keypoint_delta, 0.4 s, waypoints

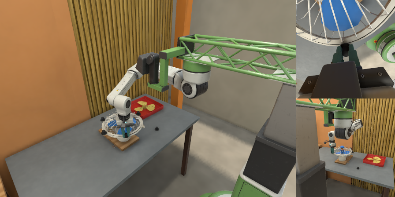R -143 695 820, 0 100 0, 96 0 26, 18. Base. Camera 873, 0 48 88, 100 1 0

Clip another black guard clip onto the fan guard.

R500518500518501504482501495 B500500500
